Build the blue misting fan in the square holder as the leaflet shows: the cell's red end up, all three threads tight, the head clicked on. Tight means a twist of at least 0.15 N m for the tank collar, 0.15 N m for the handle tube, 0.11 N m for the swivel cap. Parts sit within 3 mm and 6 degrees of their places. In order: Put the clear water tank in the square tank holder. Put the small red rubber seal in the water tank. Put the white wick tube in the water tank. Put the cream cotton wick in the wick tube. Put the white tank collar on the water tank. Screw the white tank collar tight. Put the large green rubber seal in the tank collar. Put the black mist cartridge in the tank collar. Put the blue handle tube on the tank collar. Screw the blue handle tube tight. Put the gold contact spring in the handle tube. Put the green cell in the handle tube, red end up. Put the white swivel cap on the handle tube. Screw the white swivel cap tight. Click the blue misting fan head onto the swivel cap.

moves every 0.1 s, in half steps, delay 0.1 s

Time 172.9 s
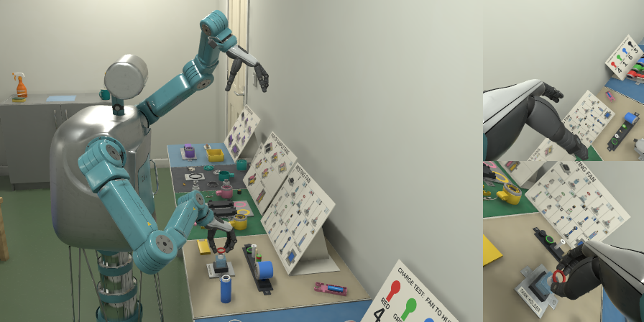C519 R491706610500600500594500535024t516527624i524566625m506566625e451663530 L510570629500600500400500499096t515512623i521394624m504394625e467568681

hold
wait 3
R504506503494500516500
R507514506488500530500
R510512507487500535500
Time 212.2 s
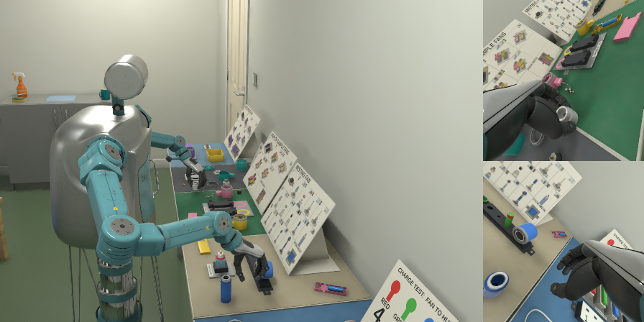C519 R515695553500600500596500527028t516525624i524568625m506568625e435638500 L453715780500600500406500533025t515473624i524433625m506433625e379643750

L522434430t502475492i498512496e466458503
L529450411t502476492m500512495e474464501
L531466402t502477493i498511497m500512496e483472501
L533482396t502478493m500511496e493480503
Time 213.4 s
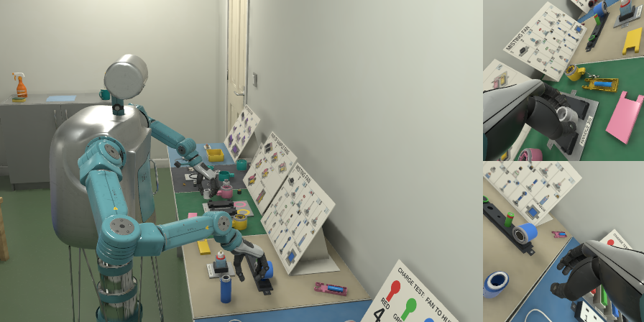C519 R515695553500600500596500527028t516525624i524568625m506568625e435638500 L472705720500600501406499534025t515474624i524434625m506433625e394624761

L530502393t503470489i498514496m500514495
L529500392m499515494e651474492
L529498392497500499500e639496477
L525498387m499515494e624522464
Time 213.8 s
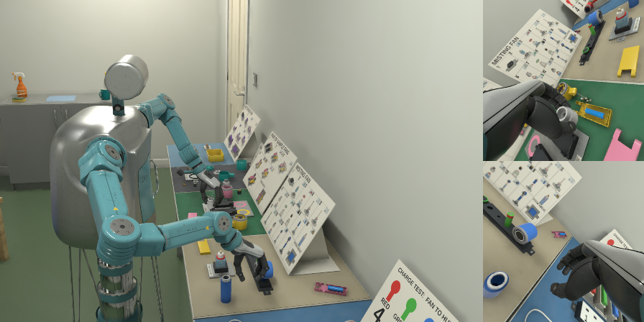C519 R515695552500600500596500527028t516525624i524568625m506568625e435638500 L478705697500600501406499534025t515473624i524434625m506433625e425618760

L525494389t503473491i498513496m500514495e608540456
L522492391e603542445
L520492391t502475492i498512496m500513495e606532433
L520490391t502476492m500512495e603526423
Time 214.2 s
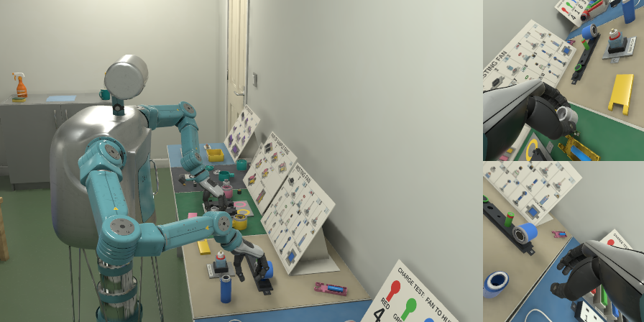C519 R515695553500600500596500527028t516525624i524568625m506568625e435638500 L482704674500600500406500534025t515474624i524434625m506433625e449625748

L520488391t502477493i498511497e594524414
L517486390m500511496e585520407
L515486391e575518401
L514486392e565516399
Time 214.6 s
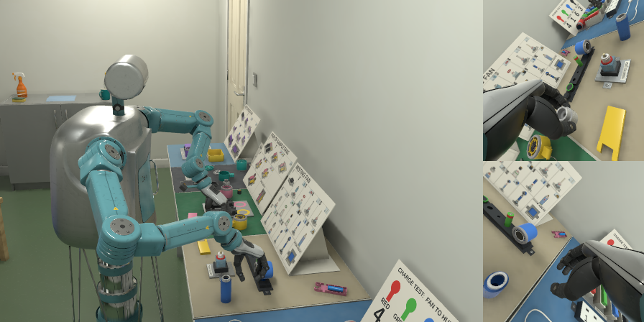C519 R515695552500600500596500527028t516525624i524568625m506568625e435638500 L486701651500600500406500534026t515474624i524434625m506433625e467630729

L515486391e556514397
L515486389e545512393
L515490389t503474491i498512496m500512495e536510393
L513494395m500513495e524512396
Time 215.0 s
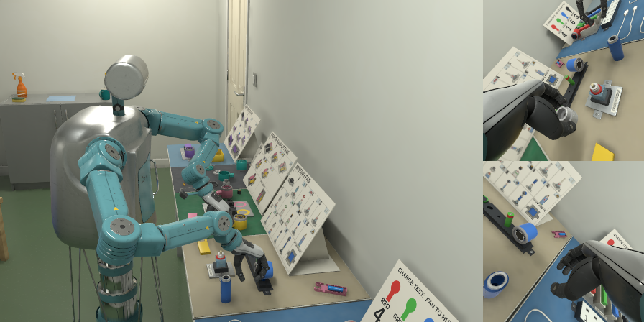C519 R515695552500600500596500527028t516525624i524568625m506568625e435638500 L489699627500600500406500534026t515474624i524434625m506433625e477632706

L512500402e515512405
L509506421t503472490i498513496e507512424
L508512450t503471490m499514495e501512451
L504514476m499514494
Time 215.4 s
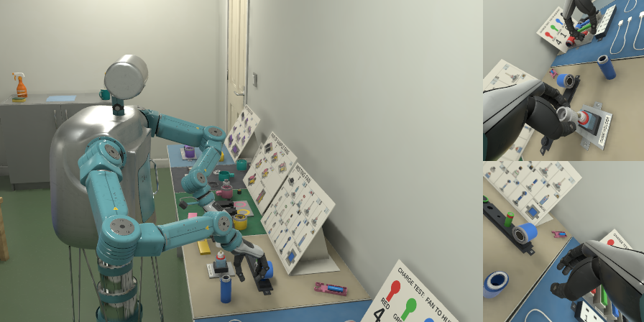C519 R515695552500600500596500527028t516525624i524568625m506568625e435638500 L491700611500600500406500534025t515474624i524434625m507433625e479635690

hold
Lt503473490
Lt503474491i498512497m500513495
hold
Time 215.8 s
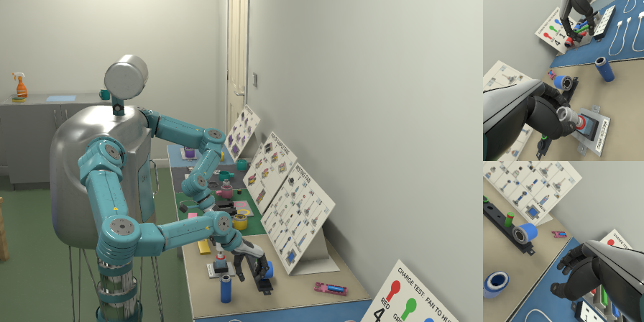C519 R515695552500600500596500527028t516525624i524568625m506568625e435638500 L491701610500600500406500534025t515474624i524434625m506433625e479635689

L502500499500498500500
Lt502475491m499512495
L500500500t502476492i498511496
Lt502477493m499511496
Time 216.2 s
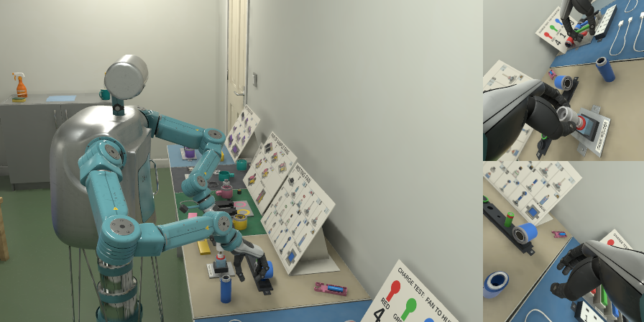C519 R515695552500600500596500527028t516525624i524568625m506568625e435638500 L491701610500600500406500533025t515474624i523433625m506433625e479636689

Li499511497
Lt502475492i499512497m500512496
Lt502473491i498513497m500513495
L500504500t502474491i498513496
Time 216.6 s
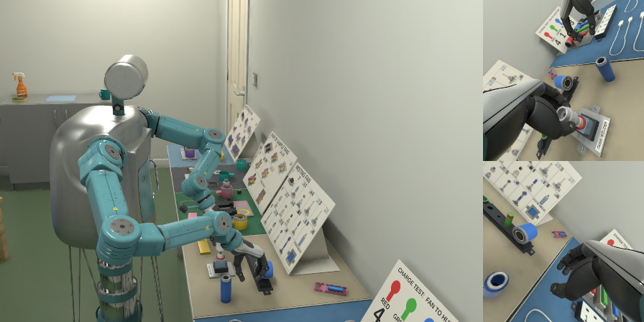C519 R515695552500600500596500527028t516525624i524568625m506568625e435638500 L491701610500600500406500533025t515474624i524433625m506433625e479636689

L500510500t502475491i498512496
L500512500t502476492m500512495
L500512500
L500512500
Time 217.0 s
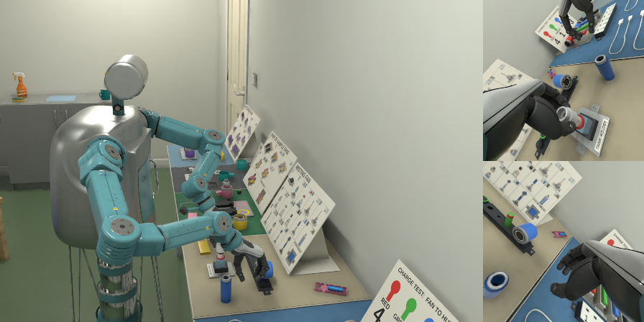C519 R515695552500600500596500527028t516525624i524568625m506568625e435638500 L491703610500600500406500533025t515474624i524434625m506433625e478637689

L500512500
L500510500
L500510500
L500512500t502475491
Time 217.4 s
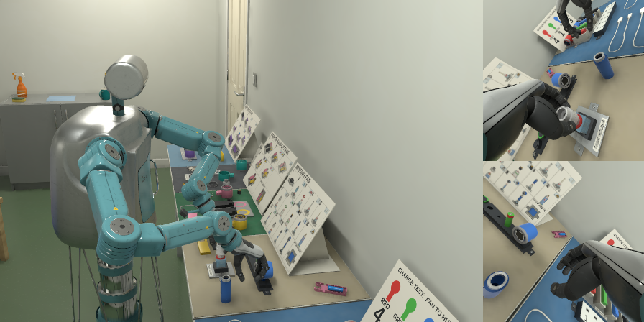C519 R515695552500600500596500527028t516525624i524568625m506568625e435638500 L491705610500600500406500533025t515474624i524434625m506433625e478638689

L500514500
L500498500t503474491m500513495
L500488500
hold
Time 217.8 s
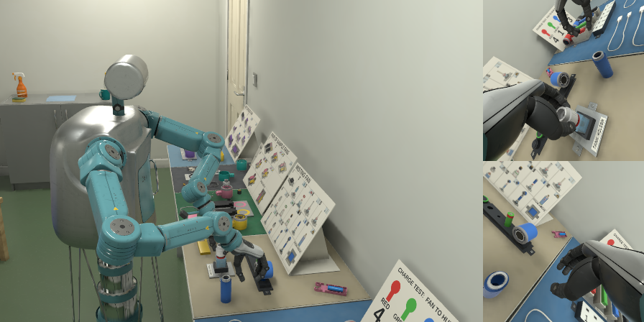C519 R515695552500600500596500527028t516525624i524568625m506568625e435638500 L491706610500600500406500533025t514474624i524434625m507433625e478639689

hold
hold
hold
Lt504471490i498513496m499514494
L503502501
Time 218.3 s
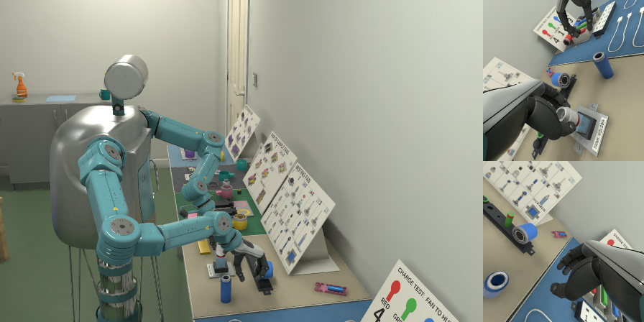C519 R515695552500600500596500527028t516525624i524568625m506568625e435638500 L491705610500600500406500533025t515474624i524434625m507433625e478639689

L503504501
L501510502
L500512500
L500510500
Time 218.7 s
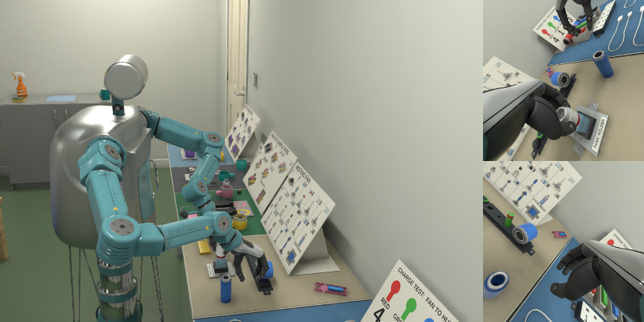C519 R515695552500600500596500527028t516525624i524568625m506568625e435638500 L491707610500600500406500533025t515474624i524434625m507433625e477639689

L500506500
hold
hold
L503502501499506498500
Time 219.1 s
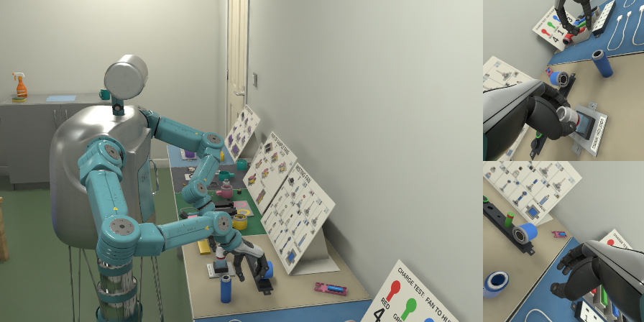C519 R515695552500600500596500527028t516525624i524568625m506568625e435638500 L491707610500600500406500533025t515474624i524434625m507433625e477640689

L503500501499514498500
L502500504500532500500
L501502502502552499500e507470530
L503502501502572499500
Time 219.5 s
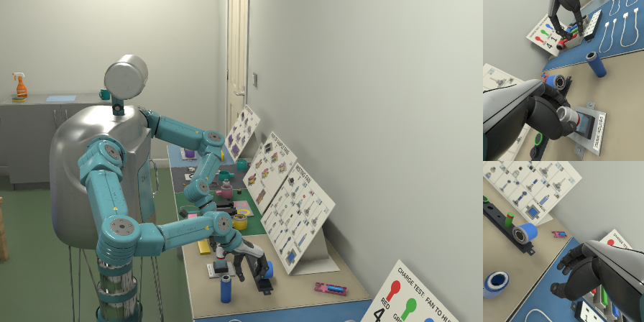C519 R515695552500600500596500527028t516525624i524568625m506568625e435638500 L491707610500600500415500553025t516474624i524434625m507433625e478637693

L500502500500588500500e514440529
L499502503501598502500
L499502503501594502500e519396469
L503500501498566501500
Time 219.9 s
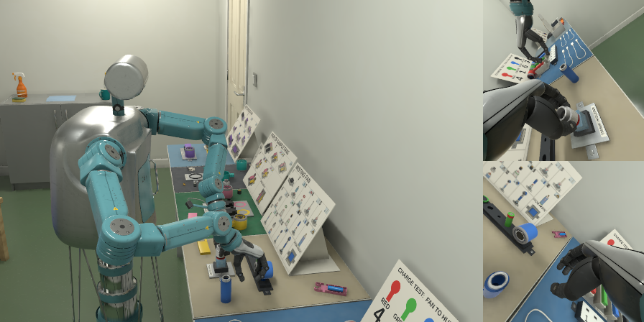C519 R515695553500600500596500527028t516525624i524568625m506568625e435638500 L491708610500600501465499594025t516474624i524434625m506433625e481620694

L504500500497534499500
L500502500498520501500
L500502500500516500500
L502502499500516500500
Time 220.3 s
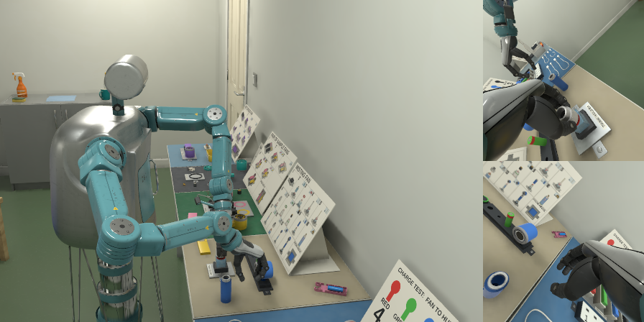C519 R515695553500600500596500527028t516525624i524568625m506568625e435638500 L491708610500600500485500599025t516474624i524434625m506433625e482610686

L502502499500514500500
L504500498499514498500e491466453
L502500499500516500500e495488476
L501500502500516500500t501471489i498514496
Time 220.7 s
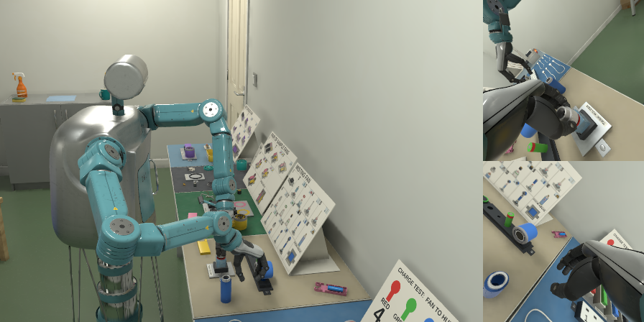C519 R515695552500600500596500527028t516525624i524568625m506568625e435638500 L492707610500600499495501600025t517474624i524434625m506433625e481603676

L500502500501516502500e498500492
L500502500500516500500
L500502500500516500500e499504494
L499500498500532500500e501512493
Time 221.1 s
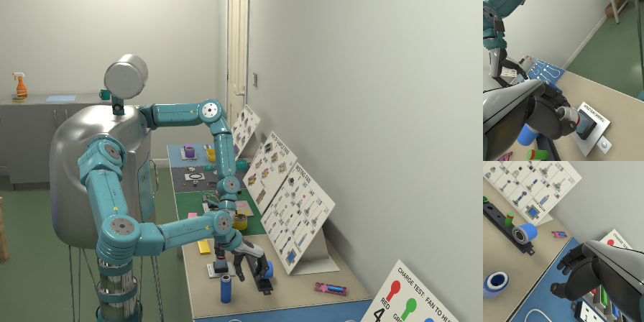C519 R515695552500600500596500527028t516525624i524568625m506568625e435637500 L491707610500600499507501600025t516473624i524433625m506433625e480603675

L499500498500564500500e501526488
L499502498500588500500t500473490i498513496e502552486
L499502498500598500500e499570483
L500502500500598500500e494582472
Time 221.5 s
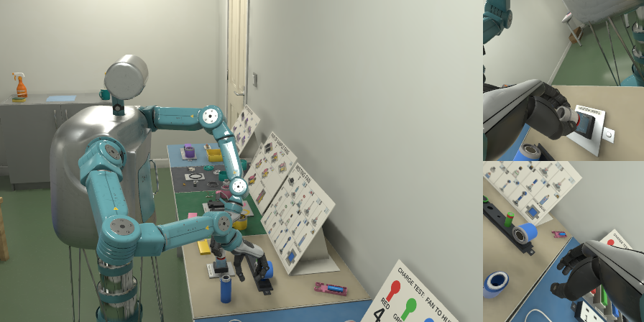C519 R515695552500600500596500527028t516525624i524568625m506568625e435638500 L491707610500600499559501581025t516473624i524433625m506433625e481612672

L500502500502598499500t500474491m500513495e484588457
L500502500502576499500
L500502500500538500500e487536473
L500500500
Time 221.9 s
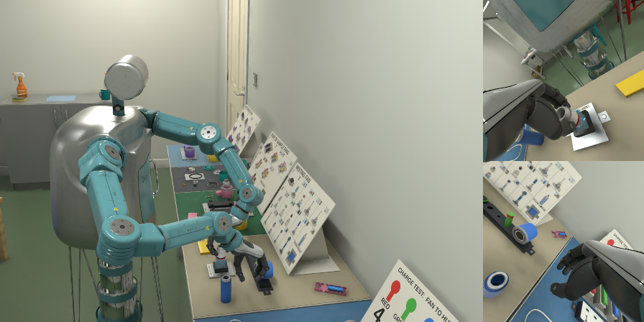C519 R515695552500600500596500527028t516525624i524568625m506568625e435638500 L491708610500600500591500541025t515473624i524434625m507432625e478625664

hold
hold
hold
Lt503475492i498512497m499514495
Lt501487497i499506499m499507498
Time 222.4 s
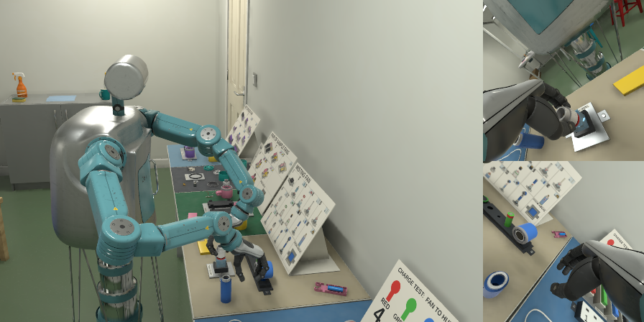C519 R515695552500600500596500527028t516525624i524568625m506568625e435638500 L491708610500600500591500541025t514473624i524434625m507432625e478626665

Lt500499500i500501500m500501500
L500500500500496500500t500501500i500499500m500499500e502506508
L500500500500492500500t500501500i500498500m501498500e503506516
L500502500500478500500t500501500i500498500m500498500e508504532
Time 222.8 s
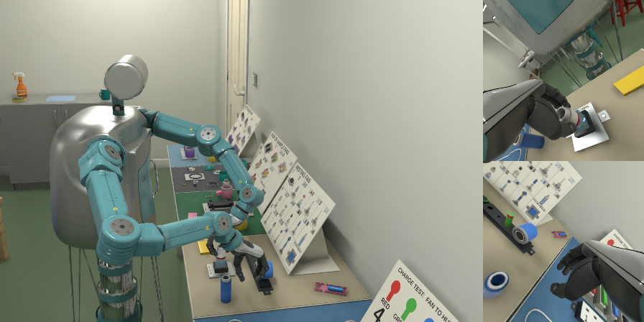C519 R515695552500600500596500527028t516525624i524568625m506568625e435638500 L491707610500600500591500542029t514476624i525432625m507431626e478626666

L500502500500460500500t500502500i500497500m500497500e512500554
L500500500500436500500t500506500i500494500m500495500e515496579
L502498499500412500500t501506500m500496500
L501498497497398499500t501504500i499497500m499498500
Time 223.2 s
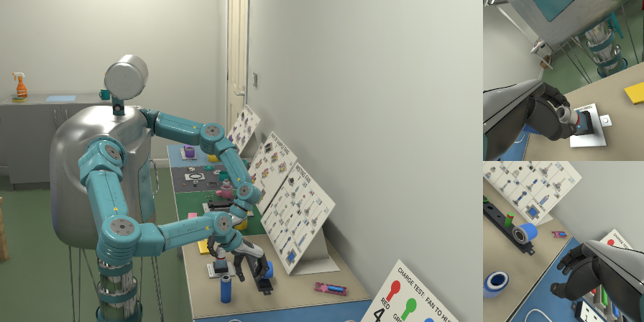C519 R515695552500600500596500527028t516525624i524568625m506568625e435638500 L491708610500600501570500571037t514479624i525428625m507426626e481625680

L499498498498392501500t501501500
L498498501498406501500
L499500503498432501500
L500500500500452500500
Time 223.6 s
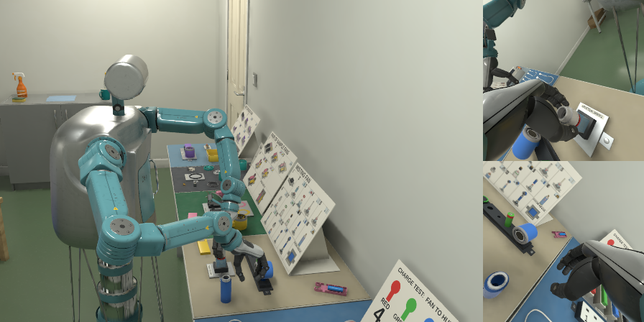C519 R515695552500600500596500527028t516525624i524568625m506568625e435638500 L491708610500600500508500600041t515481624i524426625m506425626e482609683

L500500500500460500500
L502500499500462500500e490462456
L502500499500458500500e492474468
L502500499500436500500e492482468
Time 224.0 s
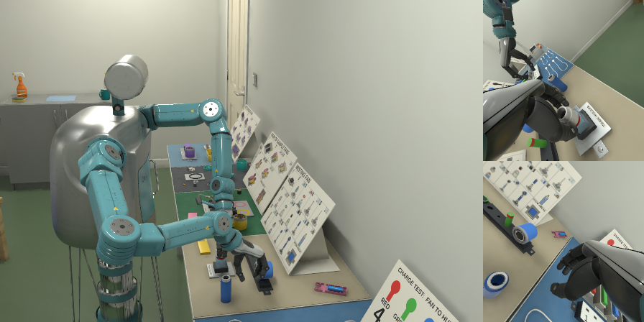C519 R515695552500600500596500527028t516525624i524568625m506568625e435638500 L492708610500600499477501597041t515481624i524426625m506425626e480601675

L501502502500414500500e494494474
L501500502502400499500e500518487
L498502501502394499500e508558503
L498500501500392500500e510592517
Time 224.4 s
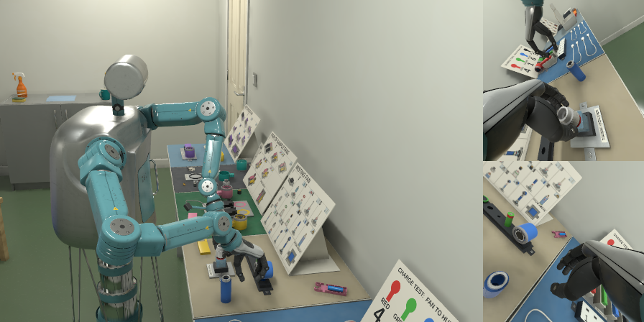C519 R515695552500600500596500527028t516525624i524568625m506568625e435638500 L492707610500600499424501565041t515481624i524426625m506425626e480605672

L499500503500392500500e503618512
L500500500500392500500e489636501
L502500499500394500500e473642484
L501502502500424500500e473600484
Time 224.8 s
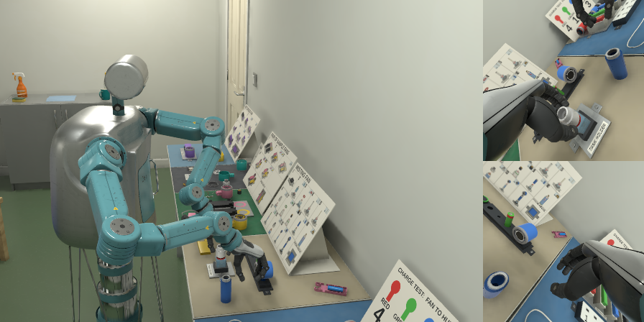C519 R515695552500600500596500527028t516525624i524568625m506568625e435638500 L491707610500600500400500494040t515481624i524426625m506425626e478631673

L501504502500466500500
L502502499499492498500
L502500499
hold
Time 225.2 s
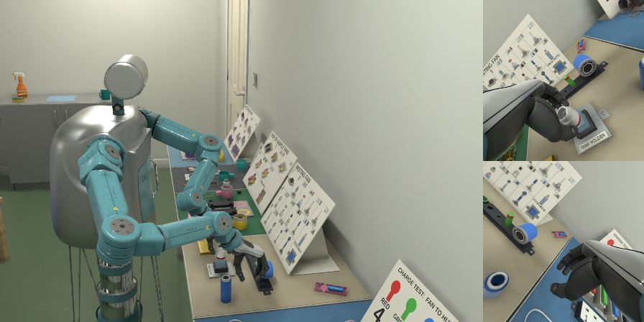C519 R515695553500600500596500527028t516525624i524568625m506568625e435638500 L491708610500600500405500470040t515481624i524426625m506425626e477637671

hold
hold
L502500499
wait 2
Lt500498500i500502500m500502500e499508503
L500500500500502500500t500493500i500507500m500506500
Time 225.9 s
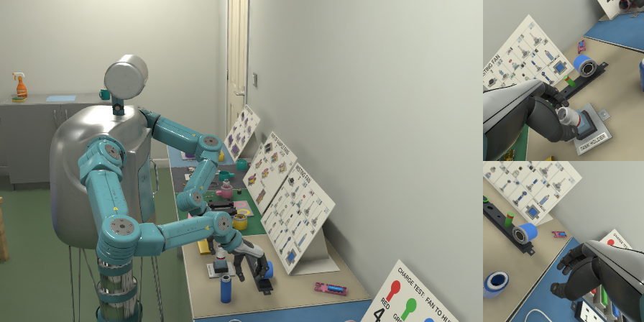C519 R515695552500600500596500527028t516525624i524568625m506568625e435638500 L492708610500600500404500470040t515481624i524426625m506426626e477637672

L500500500500506500500t500490500i500505500e498512510
L500500500500514500500t500496500i500505500m500506500e497514517
L500502500500532500500t500501500m500506500e500516533
L500502500500552500500t501486496i499509498m500508497
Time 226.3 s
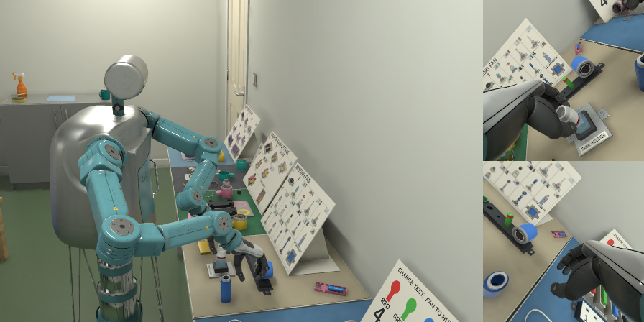C519 R515695552500600500596500527028t516525624i524568625m506568625e435638500 L492708610500600500402500482030t515477625i524431626m506432626e476640675

L500502500500576500500t503468489i498515496m500513494
L502500499500596500500t505456480i498520493m499518491
L501500502500606500500e514452577
L501500502498610501500t504458480i497522492m499520491e513440565
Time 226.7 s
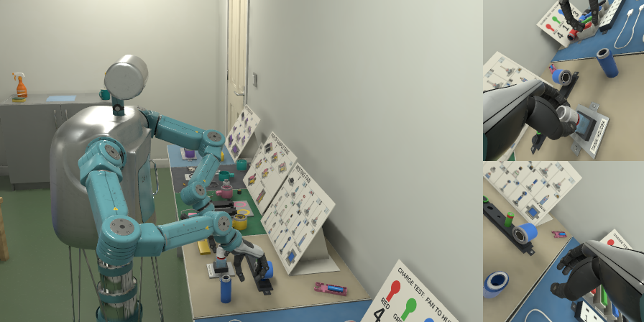C519 R515695552500600500596500527028t516525624i524568625m506568625e435638500 L492708610500600500406500535025t516473624i524433625m506434625e479636685

L500500500498610501500t504459481e514420535
L500502500501608502500t503463484i496520493m500519492
L500502500501598502500t502467486i497517494m501516493e510394451
L502500499498586501500t501471489i497515495m501514494
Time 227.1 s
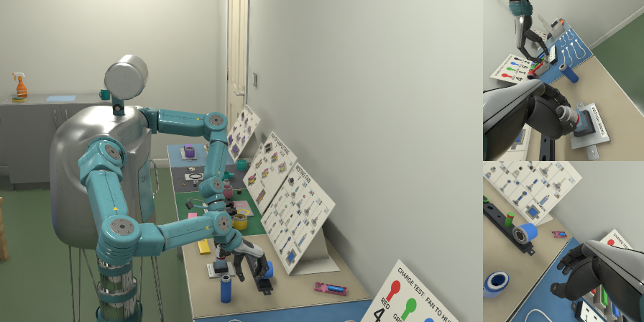C519 R515695553500600500596500527028t516525624i524568625m506568625e435638500 L491708610500600500467500594024t516473624i524433625m505434625e482615689

L506498499497572499500t501475492i498513496m501511496e490410394
L506498499500552500500t501477493i498512497e489454430
L501500502504538503500t500478493m500510496
L499500503503532501500t500479494i498511497m500509497e498502486
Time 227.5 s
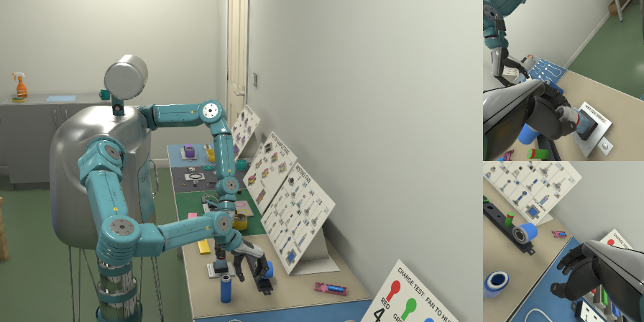C519 R515695552500600500596500527028t516525624i524568625m506568625e435638500 L492708610500600499508501600026t516474624i524433625m506433625e480604674

L501500502500530500500t500478493m500510496
L500500500500530500500t501474491i498514496m500512495e501514493
L500500500500530500500t502471489i497515495m500514494
L502500499500538500500t503467487i497517494m500516493e501522493
